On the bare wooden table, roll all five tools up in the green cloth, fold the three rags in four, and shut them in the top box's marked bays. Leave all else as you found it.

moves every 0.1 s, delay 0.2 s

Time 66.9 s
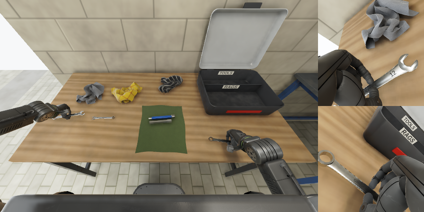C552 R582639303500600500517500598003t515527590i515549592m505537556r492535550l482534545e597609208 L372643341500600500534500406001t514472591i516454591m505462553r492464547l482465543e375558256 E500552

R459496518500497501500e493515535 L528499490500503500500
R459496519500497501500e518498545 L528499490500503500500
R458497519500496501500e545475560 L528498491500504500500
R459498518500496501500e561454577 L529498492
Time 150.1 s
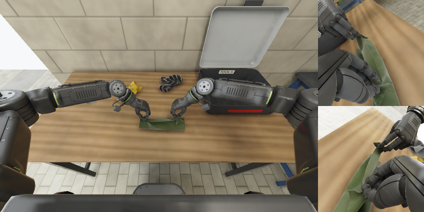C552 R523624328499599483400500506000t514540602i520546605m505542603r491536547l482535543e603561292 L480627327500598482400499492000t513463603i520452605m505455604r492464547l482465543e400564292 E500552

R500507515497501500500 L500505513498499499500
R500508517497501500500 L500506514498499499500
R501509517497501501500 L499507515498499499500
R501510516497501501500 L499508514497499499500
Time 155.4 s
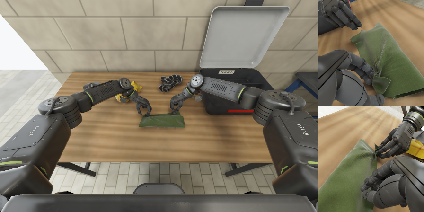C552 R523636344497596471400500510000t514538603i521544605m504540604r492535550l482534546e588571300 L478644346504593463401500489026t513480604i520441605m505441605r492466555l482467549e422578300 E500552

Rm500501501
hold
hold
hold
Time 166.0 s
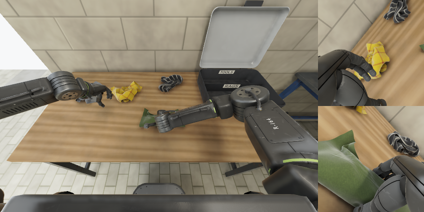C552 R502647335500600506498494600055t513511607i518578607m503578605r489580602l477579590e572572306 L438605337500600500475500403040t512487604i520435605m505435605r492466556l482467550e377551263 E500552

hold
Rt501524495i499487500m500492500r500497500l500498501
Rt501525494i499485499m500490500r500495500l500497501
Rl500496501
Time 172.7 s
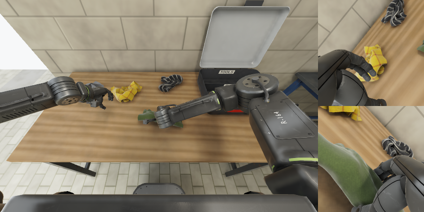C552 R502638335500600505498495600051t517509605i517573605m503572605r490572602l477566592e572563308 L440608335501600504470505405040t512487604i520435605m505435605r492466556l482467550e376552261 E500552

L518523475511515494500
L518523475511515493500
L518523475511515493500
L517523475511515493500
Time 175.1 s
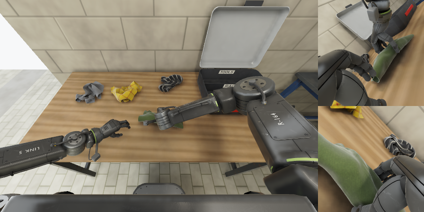C552 R502642335500600505498495600051t517509605i517573605m503572605r490572602l477566592e571565308 L458631312535588532435547440040t512487604i520435605m505435605r492466556l482467550e374568247 E500552

R501505505
R501505506
R501505507
R501505507
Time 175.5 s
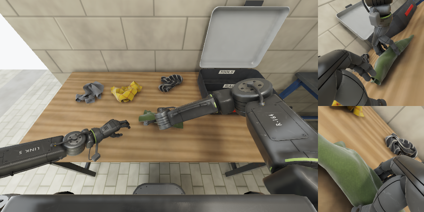C552 R502644337500600505498495600051t517509605i517573605m503572605r490572602l477566592e571566307 L458631312535588532435547440040t512487604i520435605m505435605r492466556l482467550e374568247 E500552

R501504507r500496500
R501504506e496500501
R501503505
Rr500496500
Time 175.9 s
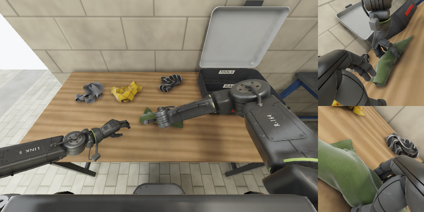C552 R502646339500600505498495600051t517508605i516573605m503572605r490571602l477566592e570567307 L458631312535588532435547440040t512487604i520435605m505435605r492466556l482467550e374568247 E500552

hold
hold
hold
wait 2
Li500498500
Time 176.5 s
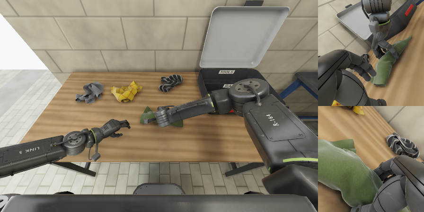C552 R502646341500600506498494600051t518508605i516572605m503571605r489571602l477566591e569567308 L458631312535588532435547440040t512487604i520435605m505435605r492466556l482467550e374568247 E500552

Lt500506501i500493501m500496500r500501504l500501501
Lt500514501i499486501m499488501r499499521l501503511
Lt501520499i498480499m498481500r498477542l499493531
Lt501517498i498486499m498481500r498452541l495465538
Li499491498m499487499r499452524l492447524
Lr500468505l495457506
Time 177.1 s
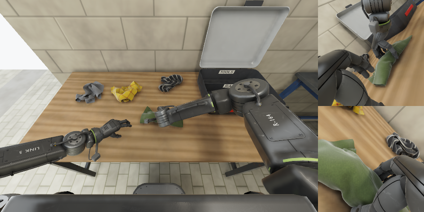C552 R502646341500600506498494600051t518508605i516572605m503571605r489571602l477566591e569567308 L458631312535588532435547440066t512500605i519420606m505423606r491465580l483470564e374568247 E500552

Lr500486498l499476495
Lr500491498l500490495
hold
hold
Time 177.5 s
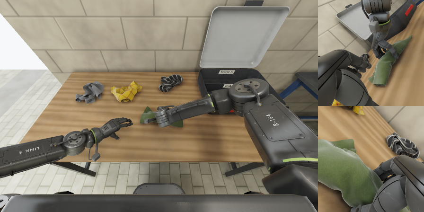C552 R502646341500600506498494600051t518508605i516572605m503571605r489571602l477566591e569567308 L458631312535588532435547440080t513510603i518413605m503410605r490416603l476417588e374568247 E500552

R501500499t498531494i501483499m501489499r500497500l500499500
Rt496514500i501495501m500499500r500505501l499508500
Rt495494501i501507501m500510500r500511500l499516497
Rt496486500i501512500m500514500r500513499l499517496
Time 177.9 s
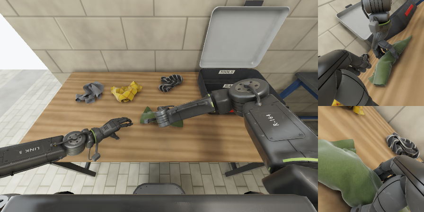C552 R502646341500600506498494600051t517508605i516573606m503571606r489571602l477567591e569567308 L458631312535588532435547440080t513510603i518413605m503410605r490410602l477414587e374568247 E500552

R501500500t497483498i501511499m500513499r500510499
Rm500506499
Rt500496499
hold
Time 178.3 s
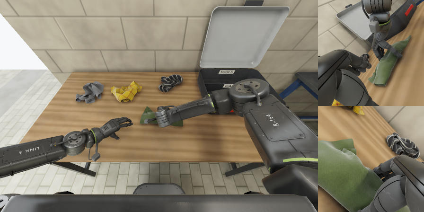C552 R502646341500600505498495600079t513494605i518585605m503586605r489585602l476585587e569567308 L458631312535588532435547440080t513510603i518413605m503410605r490410602l477414587e374568247 E500552

Rt500501500
hold
Rt500501500
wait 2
R501493499500499500500t500499500i500501500m500501500r500502500l500501499 L503495503499498501500
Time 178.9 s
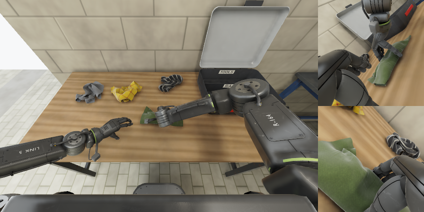C552 R502646341500600505498495600080t513493604i518586605m503586605r489586602l476585587e569567308 L458631312535588532435547440080t513510603i518413605m503410605r490410602l477414587e374568247 E500552

R500486498t500498499i500502499m500502500r500503500l500502499 L505492507497495504500
R500478498500498500500t500497499i500503499m500503500r500504500 L510489514494491507500
R501473498500497500500t500498499i500502499m500501500r500501500 L514489518491488509500e509488539
R502473498500496500500t500498499i500502499m500502500r500501500l500501500 L518492521488486511500
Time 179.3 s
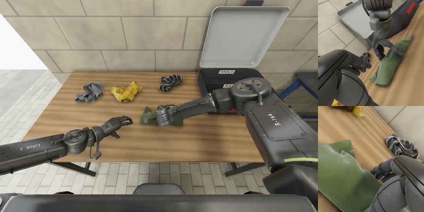C552 R502644340500600505497495600081t513492604i518587605m503587605r489588602l476587586e570566308 L459630314532589531436545438080t513510603i518413605m503410605r490410602l477414587e375567248 E500552

R505476498500495500500t500499500i500501500 L522495524487486511500
R511481498500493500500r500501500 L527498527487485511500
R517484499500492500500e523484495 L532499529487485510500
R524488498500490500500e529484492 L536500530488484508500
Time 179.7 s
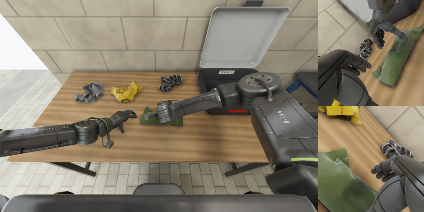C552 R503636340500600506493494600081t513489603i518590604m503589605r489590602l476587586e573561308 L464628321518595524443530424080t513510603i518413605m503410605r490410602l477414587e378565262 E500552

R529490498500489500500e531483490 L539501531489484507500
R531494497500488500500 L539505529490484506500e550505554
R530497496500487500500 L538508527492485505500e549506546
R526500496500488500500 L532509521494487503500e544507535
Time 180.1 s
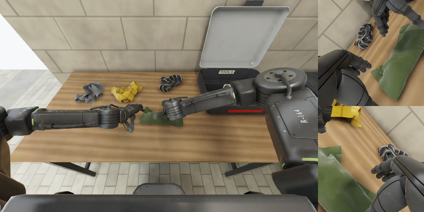C552 R510632340499600506482494598081t513489603i518589604m503590605r489590602l476587587e581556306 L474629331507599512455514412080t513510603i518413605m503410605r490410602l477414587e390565281 E500552

R520502496500490500500 L524509515496490502500
R513501497 L514506508
hold
hold
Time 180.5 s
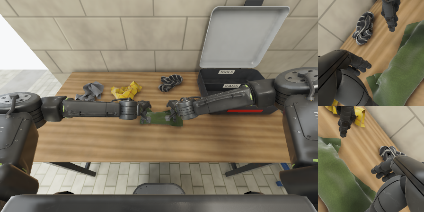C552 R517633339498600506470494595081t513489603i518589604m503590605r489590602l476587587e590553301 L483632337501600505468505406080t513510603i518413605m503410605r490410602l477414587e403567294 E500552

L500500499
L500500499
R500500499
hold
hold
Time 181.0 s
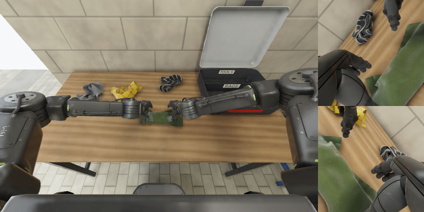C552 R519633339498600505468494595081t513489603i518589604m503590605r489590602l476587587e592553300 L484633338501600505469505405080t513510603i518413605m503410605r490410602l477414587e406568295 E500552

R499500499 L499500499
hold
hold
hold
hold
L500499499
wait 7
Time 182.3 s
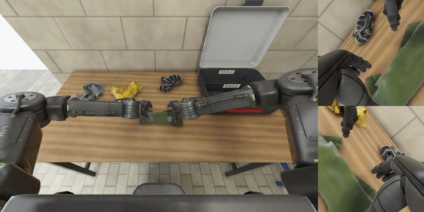C552 R518633339498600505468494595081t513489603i518589604m503590605r489590602l476587587e592553300 L484633338501600505469505405080t513510603i518413605m503410605r490410602l477414587e406568295 E500552

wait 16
R499500498499499500500t500507501i500495501m500497500r500497500l500497501 L501499499t500494501i500503501m500503500r500503500l500503502
R499500498498498500500t500511501i500490501m500492500r500492500l500493503 L502500498499501500500t500490501i500508501m500508500r500508500l500506503
R498500497498497499500t500515501i500486501m500487500r500488500l500490505 L503500497498502500500t500486501i500511500m500512500r500513500l500510504
R497500496497496499500t500513500i500488500m500488500r500488500l500488503 L504500496497503501500t500488500i500509499m500512500r500512500l500510503
R496500496497496499500t500512500i500488500m500488500r500488500l500488501 L504500496497504501500t499489500i500509499m500512500r500512500l500509502
R495501495497497499500t500513500i500489500m500488500r500488500l500488500 L505501496497504501500t499488500i500511500m500512500r500512500l500511501
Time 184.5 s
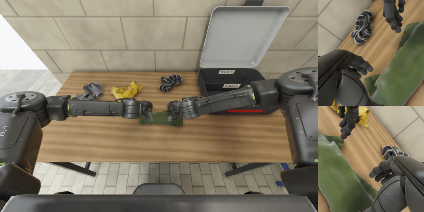C552 R518633338499600503466496594063t513502605i518577605m503579605r489580602l477577591e591552301 L485633338501600504468504405064t513498605i518423606m504420605r490421602l477422591e406568295 E500552

R495501495498497499500t500514500i500488500m500488500r500488500l500490500 L505502496t500487500i500513500m500512500r500512500l500513500
R496502495t500512500i500488500m500488500r500488500l500489500 L505502495t500488500i500512500m500512500r500512500l500511500
R496502495t500510500i500488500m500488500r500488500l500489500 L505503495499501500500t500490500i500512500m500512500r500512500l500511500
R496504494t500509500i500491500m500488500r500488500l500495500 L506504494t500490500i500512500m500513500r500512500l500505500
